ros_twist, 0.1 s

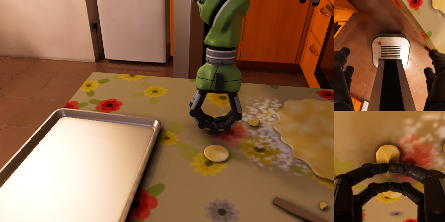R 390 -431 16, 15 -15 -98, 69 72 0, 0, tips 18 -8 131, 18 7 131, -18 6 132, -18 -6 132. L 318 23 221, 0 0 -100, 0 -100 0, 126, tips 18 74 147, 18 -74 147, -18 -74 147, -18 74 147. Camera 766 -817 428, -68 46 -57, 57 82 -1

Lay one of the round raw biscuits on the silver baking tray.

right_twist: {linear: {x: -0.029, y: -0.083, z: 0.143}, angular: {x: 0.00, y: 0.00, z: 0.00}}
right_gripper: {position: 0.000}
right_thumb: {thumb_x: 0.000, thumb_y: 0.000, thumb_z: 0.000}
right_index: {index_x: 0.000, index_y: 0.000, index_z: 0.000}
right_middle: {middle_x: 0.000, middle_y: 0.000, middle_z: 0.000}
right_ring: {ring_x: 0.000, ring_y: 0.000, ring_z: 0.000}
left_twist: {linear: {x: 0.000, y: 0.000, z: 0.000}, angular: {x: 0.00, y: 0.00, z: 0.00}}
left_gripper: {position: 0.126}
left_thumb: {thumb_x: 0.000, thumb_y: 0.000, thumb_z: 0.000}
left_index: {index_x: 0.000, index_y: 0.000, index_z: 0.000}
left_middle: {middle_x: 0.000, middle_y: 0.000, middle_z: 0.000}
left_ring: {ring_x: 0.000, ring_y: 0.000, ring_z: 0.000}
